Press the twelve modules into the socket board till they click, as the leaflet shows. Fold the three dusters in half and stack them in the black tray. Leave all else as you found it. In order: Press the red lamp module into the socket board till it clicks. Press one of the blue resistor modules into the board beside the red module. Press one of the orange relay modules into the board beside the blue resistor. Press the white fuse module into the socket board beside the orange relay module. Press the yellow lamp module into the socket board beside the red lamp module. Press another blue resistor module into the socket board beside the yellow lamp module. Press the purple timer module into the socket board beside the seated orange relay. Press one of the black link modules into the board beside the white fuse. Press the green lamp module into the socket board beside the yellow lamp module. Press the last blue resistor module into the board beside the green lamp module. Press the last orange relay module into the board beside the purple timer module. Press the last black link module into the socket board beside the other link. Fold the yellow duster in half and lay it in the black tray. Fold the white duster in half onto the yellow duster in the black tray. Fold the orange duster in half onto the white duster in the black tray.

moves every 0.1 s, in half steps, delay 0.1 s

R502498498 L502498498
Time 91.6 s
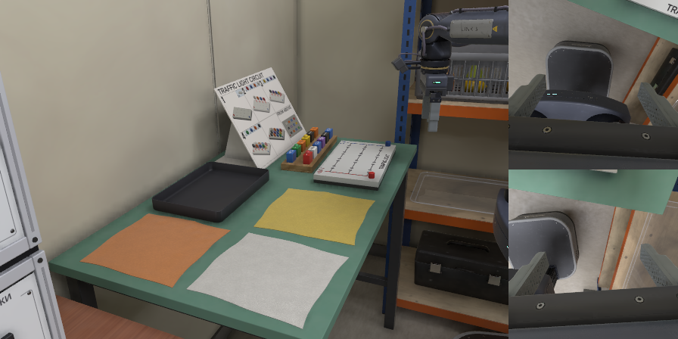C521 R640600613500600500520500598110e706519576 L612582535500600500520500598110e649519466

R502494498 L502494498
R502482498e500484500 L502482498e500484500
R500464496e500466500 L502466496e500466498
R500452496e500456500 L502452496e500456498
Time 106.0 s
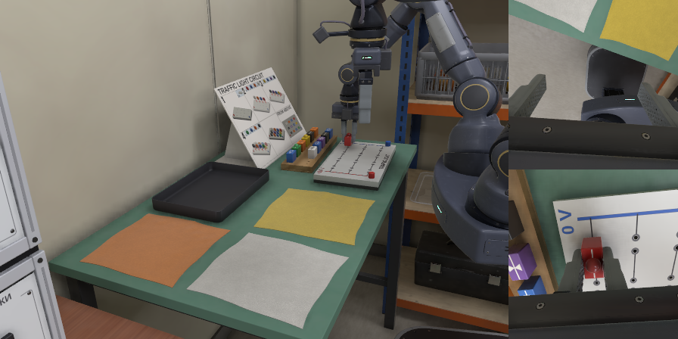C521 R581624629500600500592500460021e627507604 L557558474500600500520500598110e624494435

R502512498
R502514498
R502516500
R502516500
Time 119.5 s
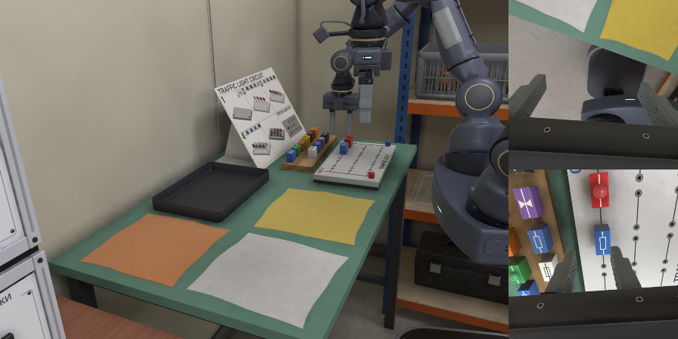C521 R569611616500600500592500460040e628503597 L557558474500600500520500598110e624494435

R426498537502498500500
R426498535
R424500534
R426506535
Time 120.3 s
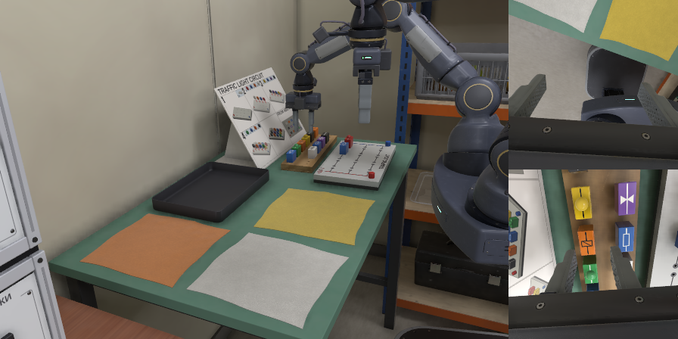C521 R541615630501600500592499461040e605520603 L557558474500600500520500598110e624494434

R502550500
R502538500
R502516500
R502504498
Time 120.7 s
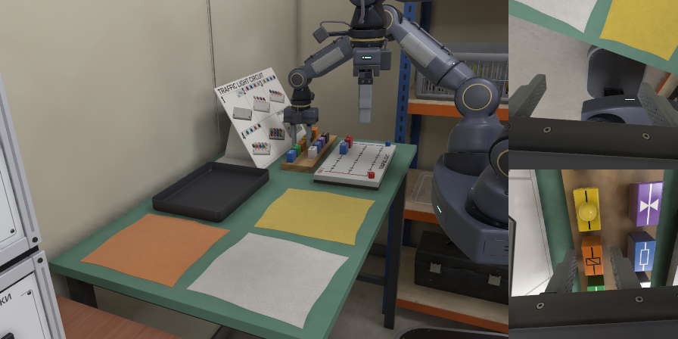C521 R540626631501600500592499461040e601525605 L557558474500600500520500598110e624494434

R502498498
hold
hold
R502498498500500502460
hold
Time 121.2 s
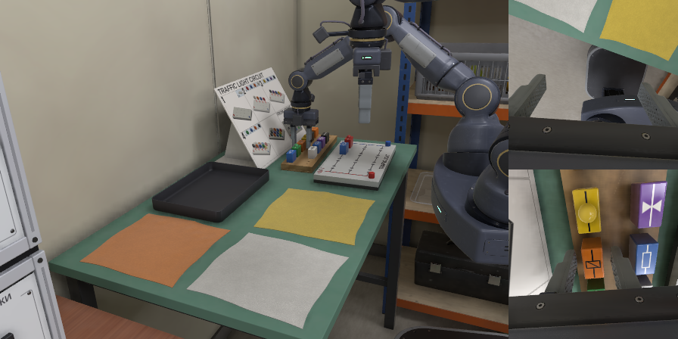C521 R540627631500600500592500461040e601525605 L557558474500600500520500598110e624494434

R502498500500500500500
hold
hold
hold
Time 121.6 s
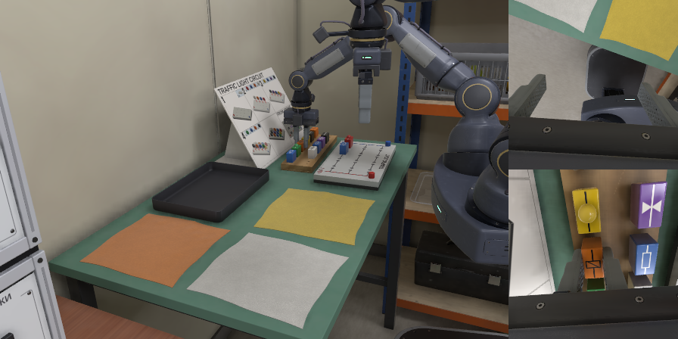C521 R540627631500600500592500461021e601526605 L557558474500600500520500598110e624494434

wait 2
R502486498
R502472498
R500454498
R500442498
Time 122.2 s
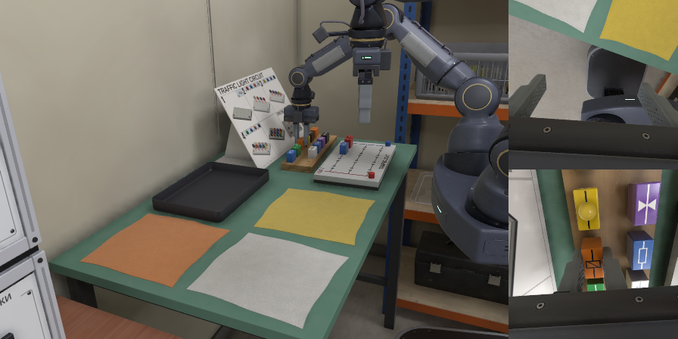C521 R540624631500600500592500461021e602524605 L557558474500600500520500598110e624494434

R504428496
R509424491
R525440472
R541460452
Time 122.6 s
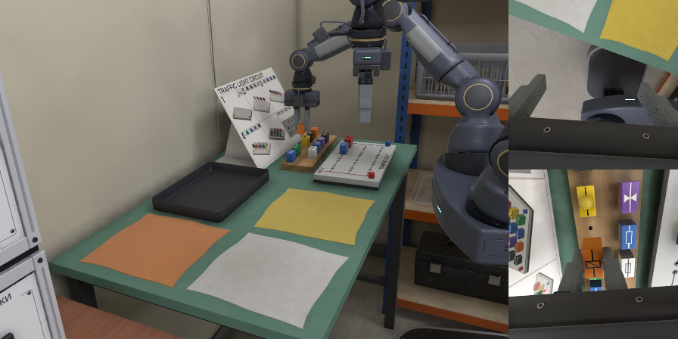C521 R541609629500600500592500461021e606518603 L557558474500600500520500598110e624494434

R552482441500502500500
R555492435
R557498435
R557498435
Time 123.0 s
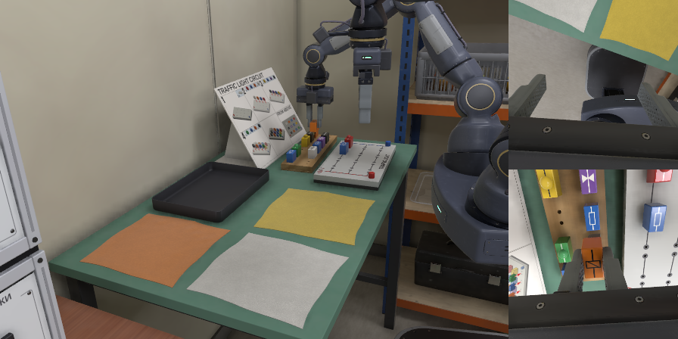C521 R553606615499600501592501461021e618506596 L557558474500600500520500598110e624494435

R557498435500502498500
R555502435
R550516441
R543534452
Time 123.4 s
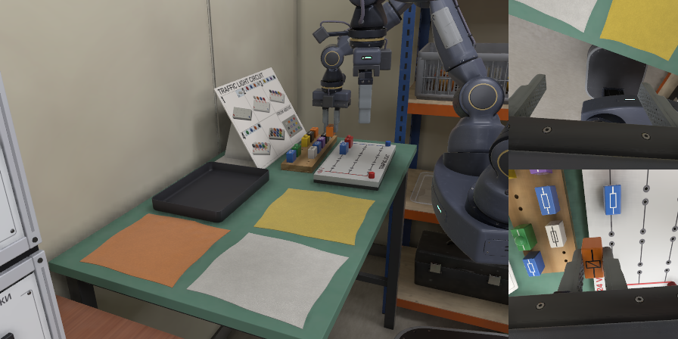C521 R563607604500600501592500460021e624502593 L557558474500600500520500598110e624494435

R527548471
R511554487e477516512
R502546498e475518513
R502534500e479514508
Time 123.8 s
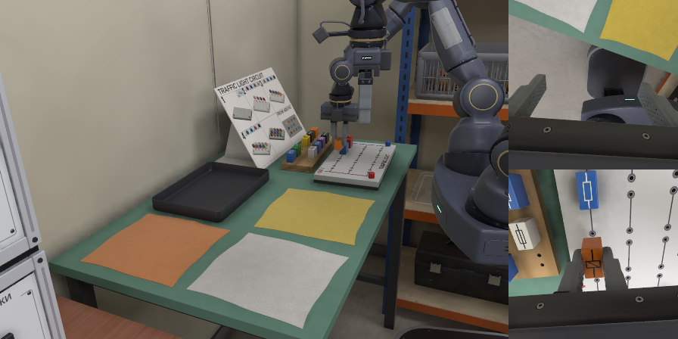C521 R567618598501600501592500460021e622503594 L557558474500600500520500598110e624494435

R502516498e490504501
hold
hold
hold
R500502500
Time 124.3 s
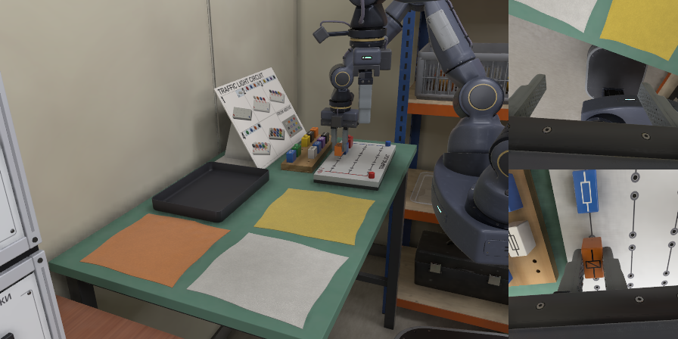C521 R567620598500600501592500460021e620504594 L557558474500600500520500598110e624494435

R500506500
R502508500
R502508500
R502510500
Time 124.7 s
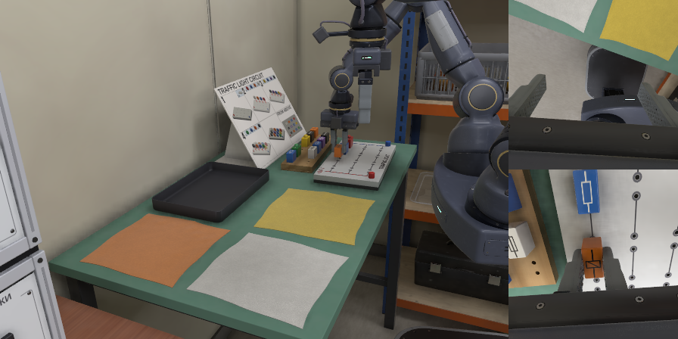C521 R567622598500600501592500460021e619504594 L557558474500600500520500598110e624494435

R502510500
R502506500
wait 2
R502506500
R502512500
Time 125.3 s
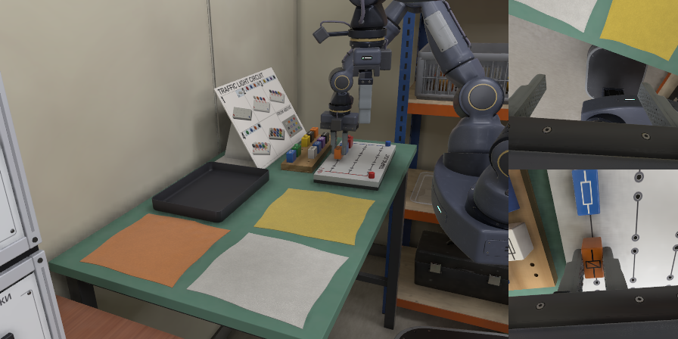C521 R567623598500600501592500460021e618505594 L557558474500600500520500598110e624494435

R502516500
R502518500
R502522500
R502522500
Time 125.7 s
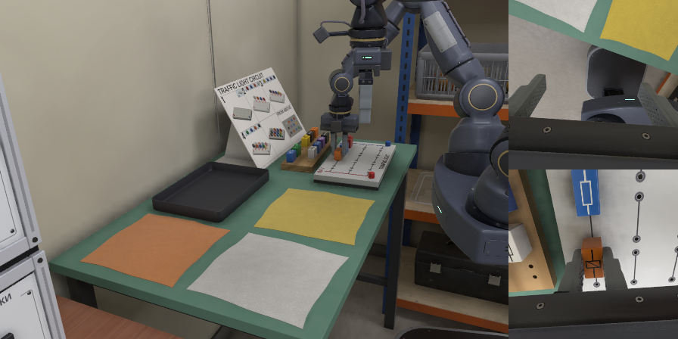C521 R567624598500600501592500460021e617506594 L557558474500600500520500598110e624494435

hold
hold
hold
R502512500
R502506500
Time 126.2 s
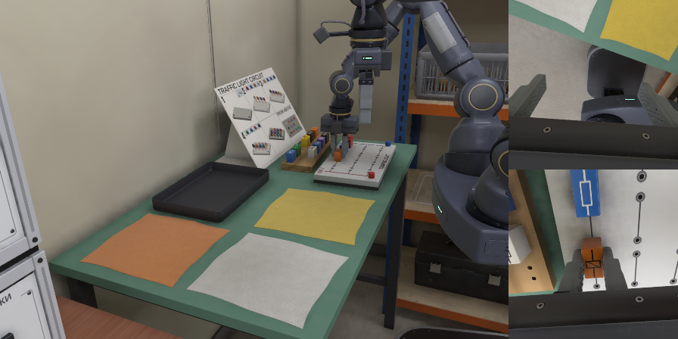C521 R567625598500600501592500460021e617506594 L557558474500600500520500598110e624494435

R502500500
R502494500
hold
hold
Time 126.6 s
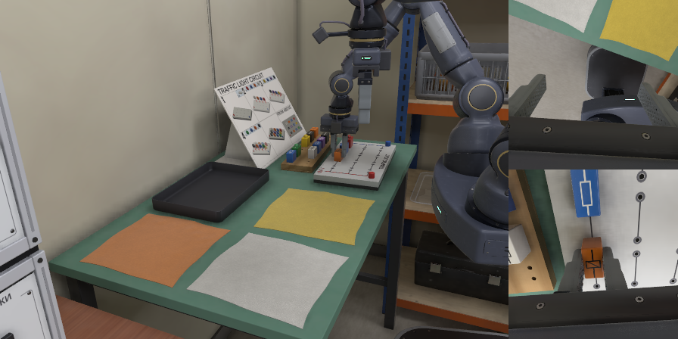C521 R567625598500600500592500460021e617506594 L556558474500600500520500598110e624494435

hold
hold
R502494500500500502519
hold
hold
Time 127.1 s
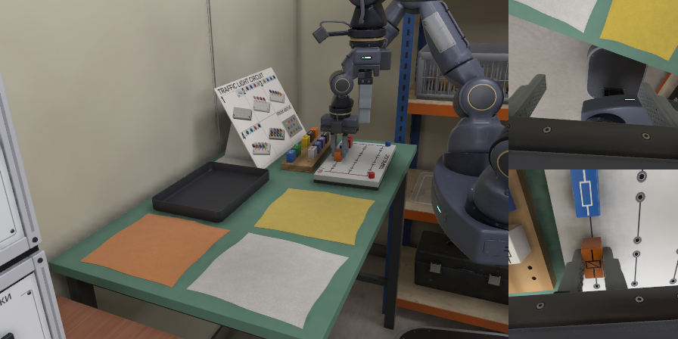C521 R567625598499600500592501460021e617506594 L557558474500600500520500598110e624494434

hold
hold
hold
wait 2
R502486500
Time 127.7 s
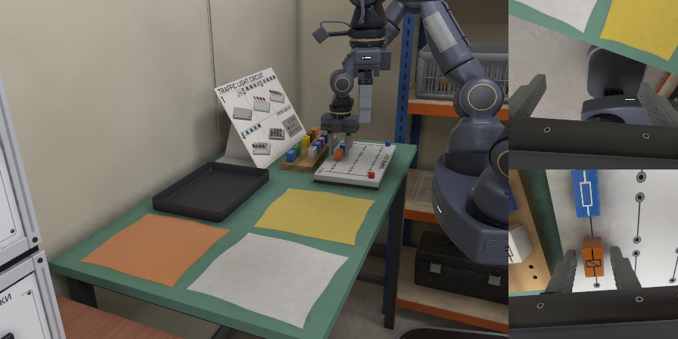C521 R567624598500600500592501460040e618506594 L557558474500600500520500598110e624494435

R502472500
R500454498
R498442500
R485440511
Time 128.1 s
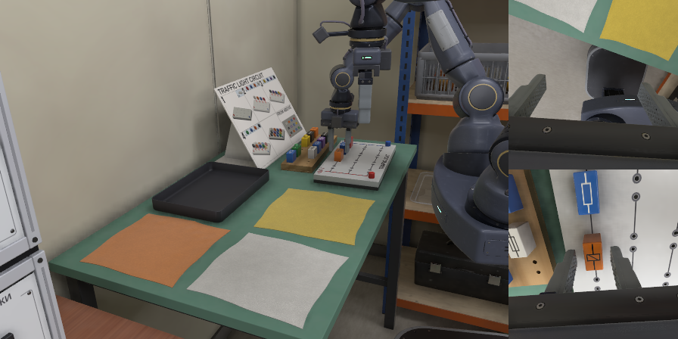C521 R567618598500600500592501460040e623502593 L557558474500600500520500598110e624494435

R470452523
R452472535
R443490542
R441502544500498500500
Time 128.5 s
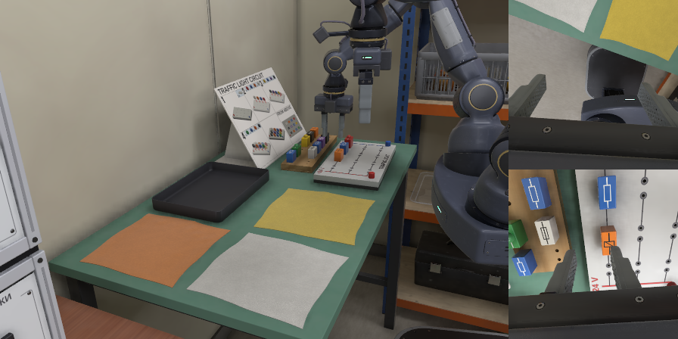C521 R561609603499600500592501460040e623503593 L557558474500600500520500598110e624494435

R446508541500498500500
R457530532500498500500
R474552521
R489564511
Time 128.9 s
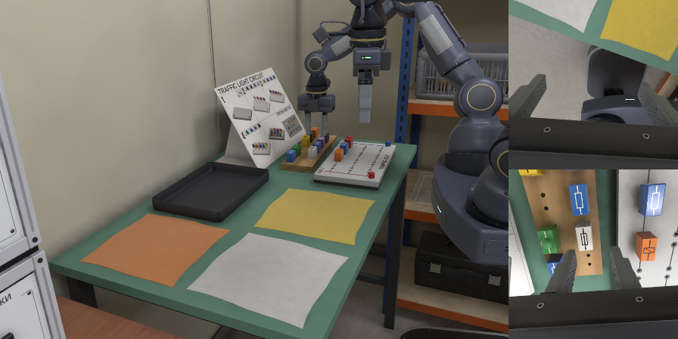C521 R549614612500600500592500461040e610511597 L557558474500600500520500598110e624494434

R498562502
R502550500
R502534498
R502516498
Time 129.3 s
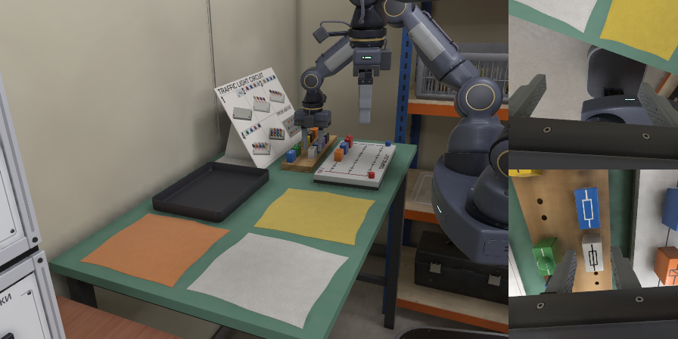C521 R548625613500600500592500461040e606516598 L557558474500600500520500598110e624494434

hold
hold
hold
R500498500500500500460
hold
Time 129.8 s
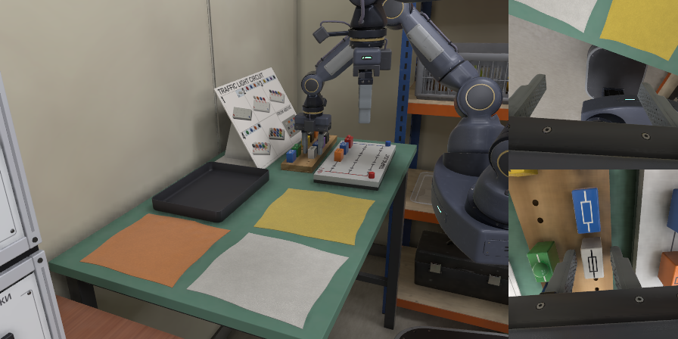C521 R548627613500600500592500461040e605516599 L557558474500600500520500598110e624494434

hold
hold
hold
hold
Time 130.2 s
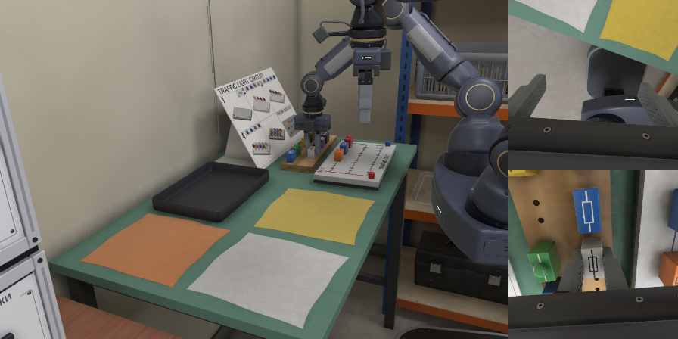C521 R548627613500600500592500461021e605517599 L557558474500600500520500598110e624494434

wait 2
R502486498
R502470498e514490503
R502452498
R502440500
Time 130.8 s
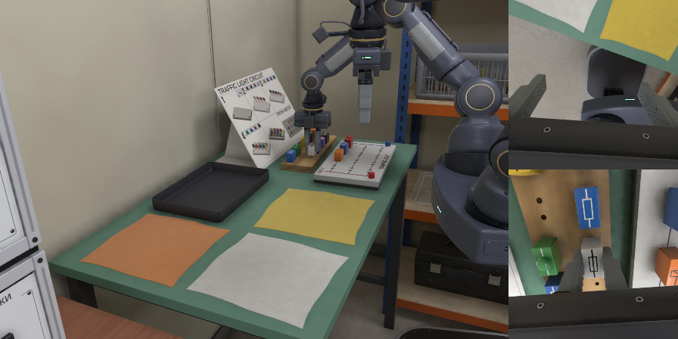C521 R548623613500600500592500461021e606515599 L557558474500600500520500598110e624494434

R502428496
R505426488
R515442467
R526462444
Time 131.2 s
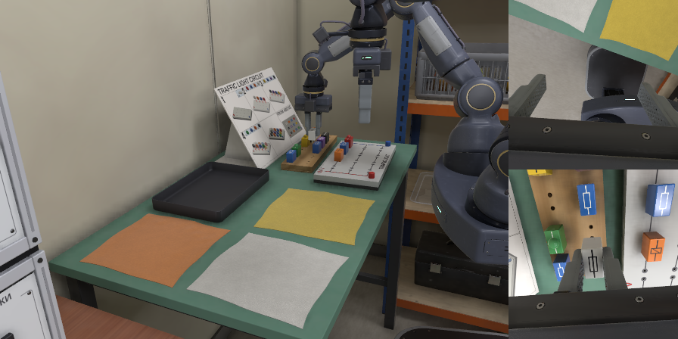C521 R548609611500600500592500461021e613510597 L557558474500600500520500598110e624494434

R531482431500502500500
R534492427
R534498425
R534502425
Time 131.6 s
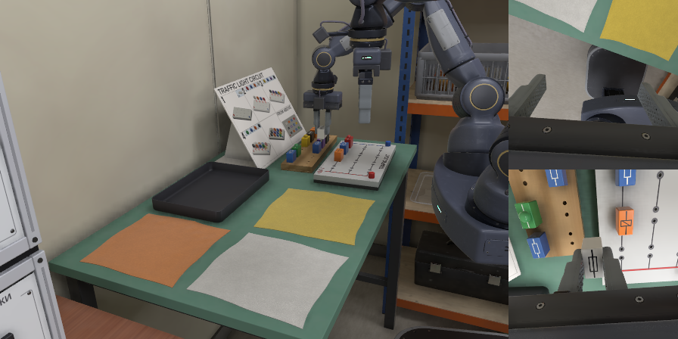C521 R554606597500600500592500460021e619504592 L557558474500600500520500598110e624494435

R531516431
R526532442500502500500
R516548465
R508556485
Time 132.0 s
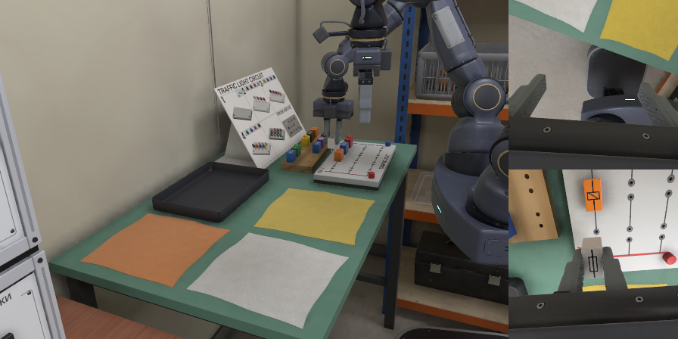C521 R560612583500600501591500460021e619502587 L557558474500600500520500598110e624494435

R502550498
R502534500
R502518500
hold
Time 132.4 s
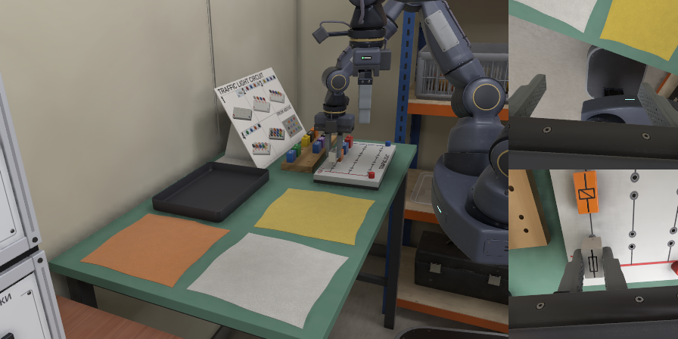C521 R560620583500600500591500459021e614504587 L557558474500600500520500598110e624494435

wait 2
R502502500
R500506500
R502508500
R502508500
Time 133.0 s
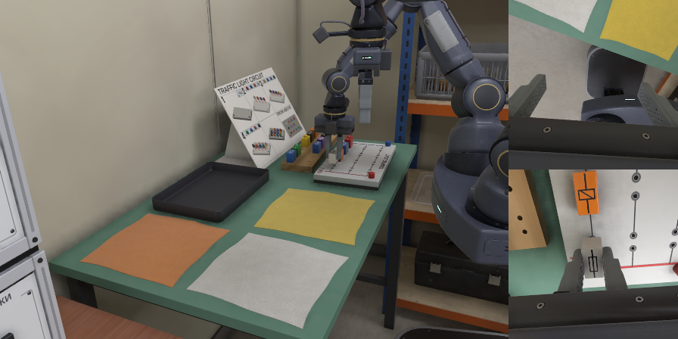C521 R560621583500600500591500459021e613505587 L557558474500600500520500598110e624494435

R502510498
R500510498
hold
R502504500
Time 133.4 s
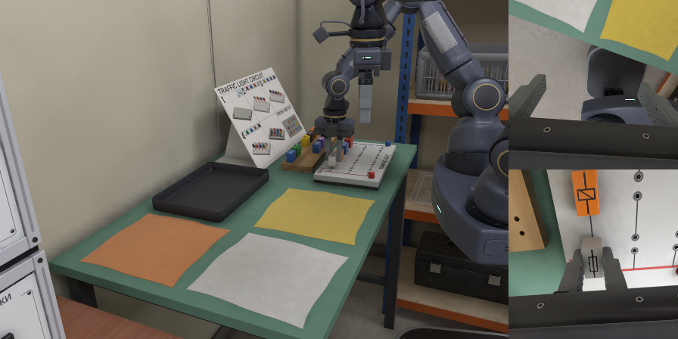C521 R560623583500600500591500460021e612505587 L557558474500600500520500598110e624494435

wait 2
R502506500
R502512500e493508507
R502516500
R502518500
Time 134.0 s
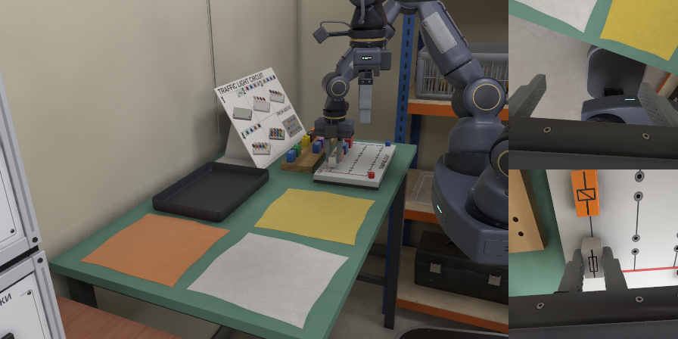C521 R560624583500600500591500460021e611506588 L557558474500600500520500598110e624494435

R502520500
R502522500
hold
hold
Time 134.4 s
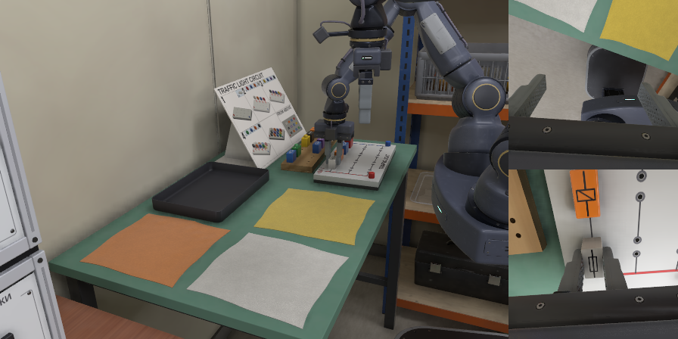C521 R560625583500600500592500460021e610507588 L557558474500600500520500598110e624494435

hold
R502510500
R502504500
R502498500
R502494500
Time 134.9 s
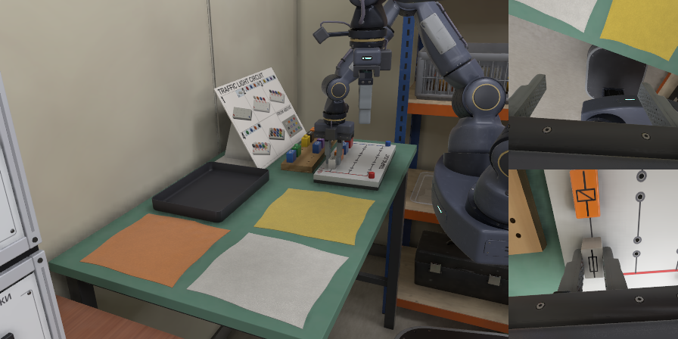C521 R560625583500600500592500460021e611507588 L557558474500600500520500598110e624494435

R502492500
hold
hold
R502494500500500500519
hold
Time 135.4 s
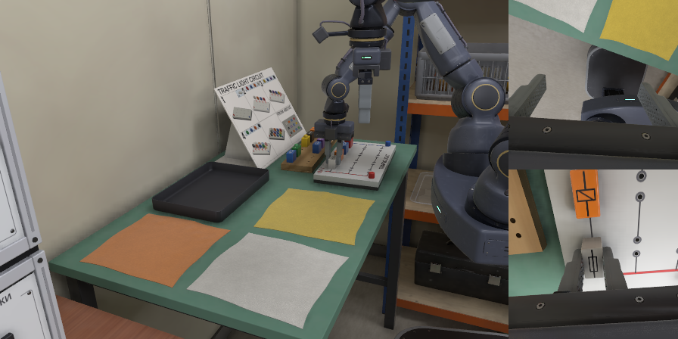C521 R560625583500600500591500460021e611506588 L557558474500600500520500598110e624494434

R502494500
hold
hold
hold
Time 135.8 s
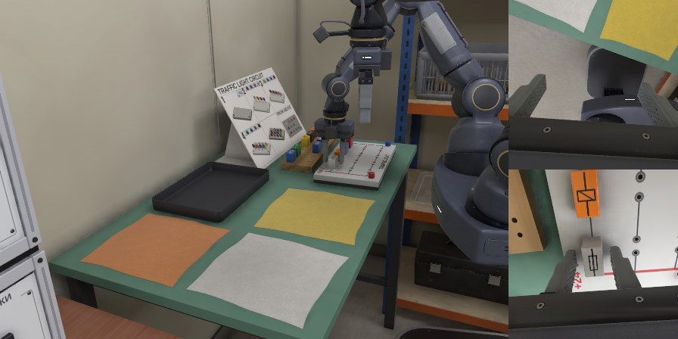C521 R560624583500600500591500460040e611506588 L557558474500600500520500598110e624494434

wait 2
R502490500
R502478500
R502464498
R500454500
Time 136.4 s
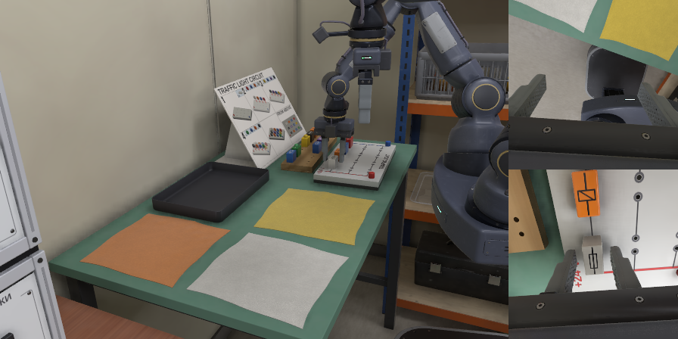C521 R560621583500600500591500460040e614505588 L557558474500600500520500598110e624494435

R499444510
R495442526
R491460547
R485482567
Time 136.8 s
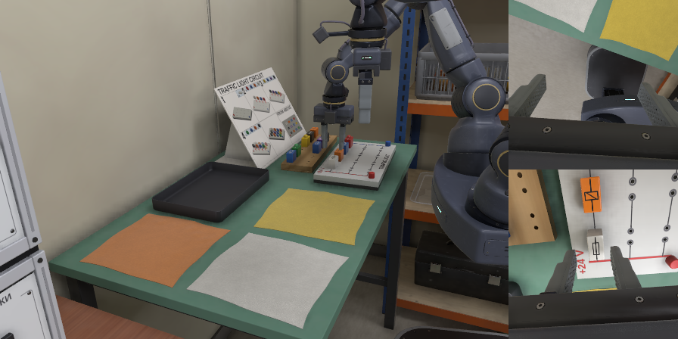C521 R560612585500600500591500460040e619502588 L557558474500600500520500598110e624494435

R482496579
R482498577
R482498579
R482498579502498500500
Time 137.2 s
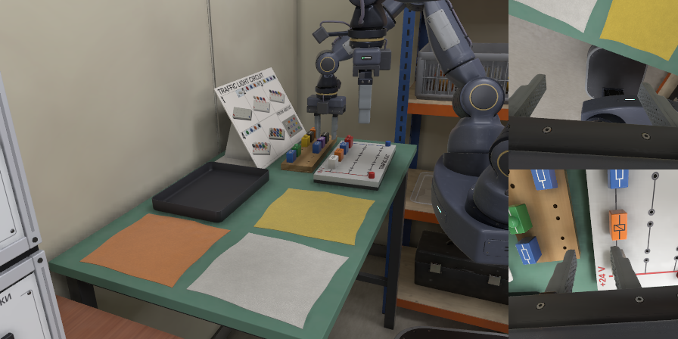C521 R556609600500600500592500460040e619504592 L557558474500600500520500598110e624494435

R482500577
R482500577
R482498577
R482498577e482532534
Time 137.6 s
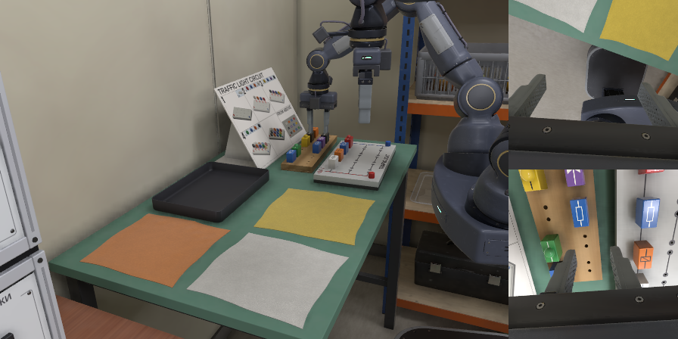C521 R552609616500600500592500460040e615508597 L557558474500600500520500598110e624494434

R480498576500498502500e482534534
R482500577
R482508575
R485520567
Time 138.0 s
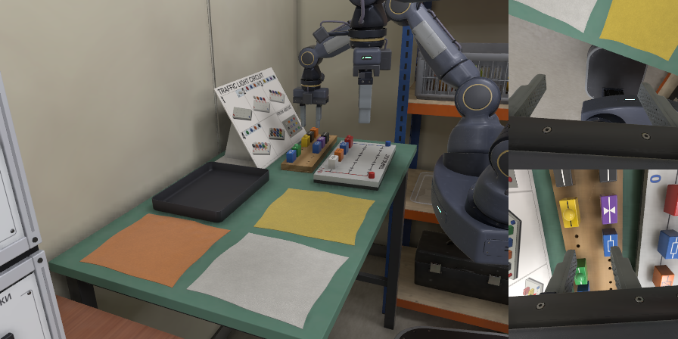C521 R547610635500600500592500461040e610517605 L557558474500600500520500598110e624494434

R489542545
R496558520
R500558504
R502550500
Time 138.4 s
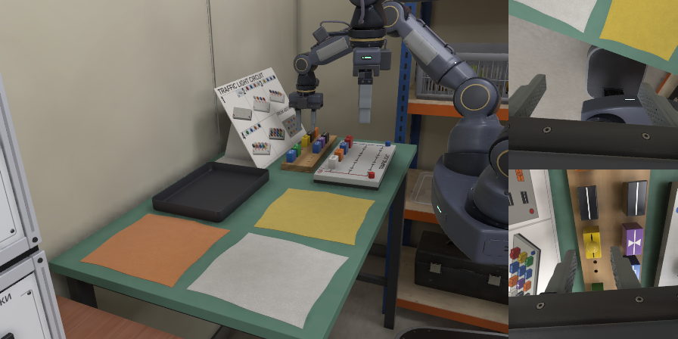C521 R545618643500600500592500461040e607523609 L557558474500600500520500598110e624494434

R500538498
R500526498
R502512498
hold
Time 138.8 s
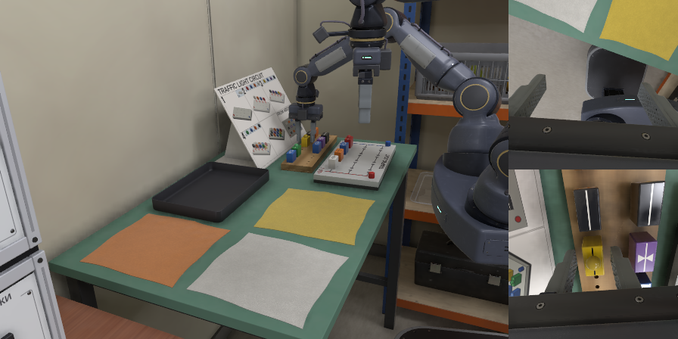C521 R545626643500600500592500461040e604527610 L557558474500600500520500598110e624494434

hold
hold
R500498500500500500460
hold
hold
